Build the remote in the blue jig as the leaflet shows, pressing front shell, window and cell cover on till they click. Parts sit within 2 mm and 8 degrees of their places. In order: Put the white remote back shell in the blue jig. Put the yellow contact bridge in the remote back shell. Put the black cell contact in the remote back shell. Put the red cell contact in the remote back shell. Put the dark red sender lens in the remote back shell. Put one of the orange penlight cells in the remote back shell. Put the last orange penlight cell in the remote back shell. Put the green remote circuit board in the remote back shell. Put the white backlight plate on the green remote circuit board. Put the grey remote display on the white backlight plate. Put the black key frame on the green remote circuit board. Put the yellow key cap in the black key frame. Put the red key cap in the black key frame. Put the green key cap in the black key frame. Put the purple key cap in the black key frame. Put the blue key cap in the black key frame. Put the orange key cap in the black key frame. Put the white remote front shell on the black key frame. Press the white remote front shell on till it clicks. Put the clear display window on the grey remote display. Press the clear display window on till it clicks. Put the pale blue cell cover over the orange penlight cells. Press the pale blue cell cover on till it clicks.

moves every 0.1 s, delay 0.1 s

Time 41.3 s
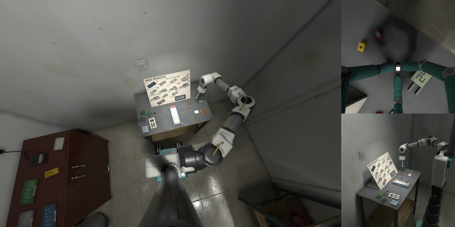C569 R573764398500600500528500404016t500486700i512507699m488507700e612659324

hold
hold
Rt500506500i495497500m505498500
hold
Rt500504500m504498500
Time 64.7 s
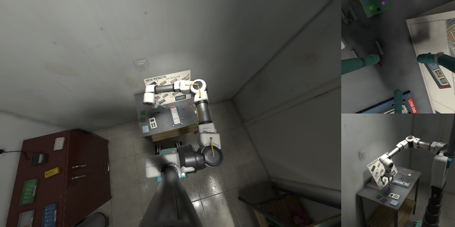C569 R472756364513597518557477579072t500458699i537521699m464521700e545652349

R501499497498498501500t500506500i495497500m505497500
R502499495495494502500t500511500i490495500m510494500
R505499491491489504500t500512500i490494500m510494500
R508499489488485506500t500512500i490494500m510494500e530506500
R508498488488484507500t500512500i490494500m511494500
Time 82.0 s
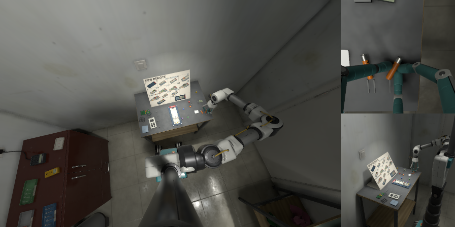C569 R592765360500600500596500472006t500483700i505502700m495502700e635655292

hold
hold
R499493499m509495496
R499486499
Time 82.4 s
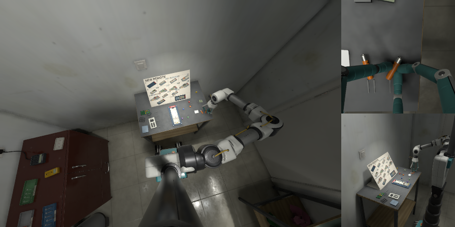C569 R591765360500600500596500472005t500483699i505502700m496502700e635655292

R498477499
R495472497
R480473492500496500500
R462477487499492500500
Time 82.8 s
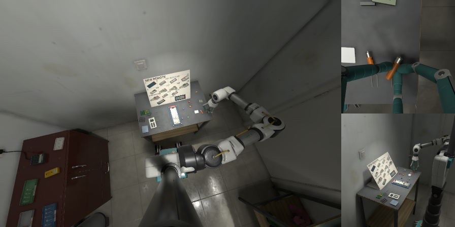C569 R591759360500600500596500472005t500483699i504502700m496502700e636654290

R444484481499489500500
R432491477499487500500
R426496475500486500500e483494534
R424498474500485500500
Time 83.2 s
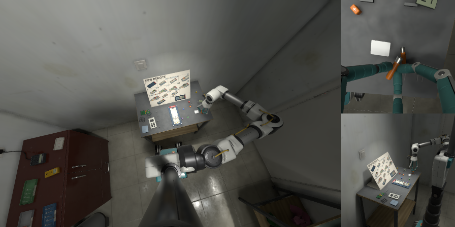C569 R574754355500600500599500484005t500483699i504502700m496502700e634653294

R424498474500485500500
R424499473500484500500
R424499473500484500500
R425499473500485501500e457499549
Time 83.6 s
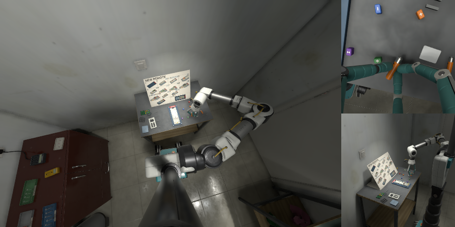C569 R550754347501600500600499501005t500483699i504502700m496502700e626651309

R428499475499486501500e456498547
R435499477499487501500e455499542
R445501480500489501500e460501534
R456504484500491501500
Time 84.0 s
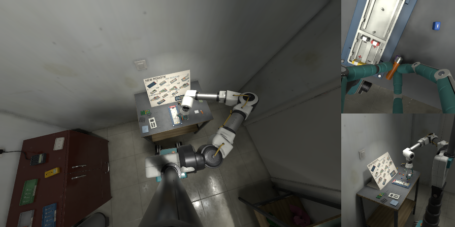C569 R528755339500600500599500516005t500483699i504502700m496502700e611651325

R472507489
R485509494
hold
R498503498
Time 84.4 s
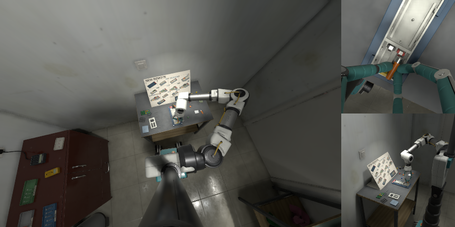C569 R519757336500600500597500522005t500483699i504502700m496502700e602652333

hold
hold
hold
R500501499
R501503499
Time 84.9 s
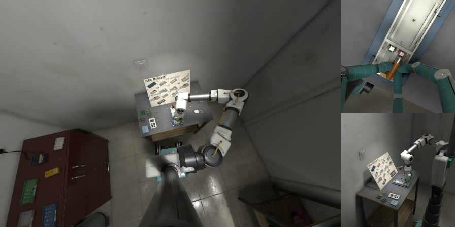C569 R519758336499600500597501522005t500483699i504502700m496502700e602653333

R501504499499500499500
R501505499
R500504499
R499504499500500500500
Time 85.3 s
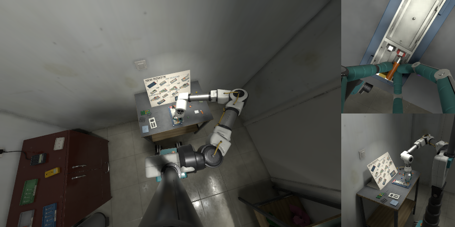C569 R520760336500600499597500522005t500483699i504502700m496502700e601654333

hold
R499502499
R499502499
hold
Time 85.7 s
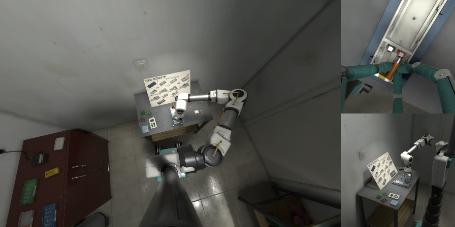C569 R520761336500600499597500522005t500483699i504502700m496502700e601654333

R499501499
hold
hold
hold
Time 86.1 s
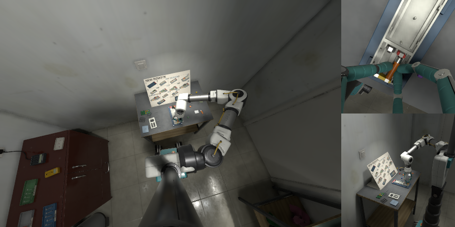C569 R519761336500600499597500522004t500483699i505502700m496502700e601655333

hold
R499498499
Rt500503499i495498497m504498497
Rt500500499i504503499m495503499
R499497499t500498500i511507499m489507499
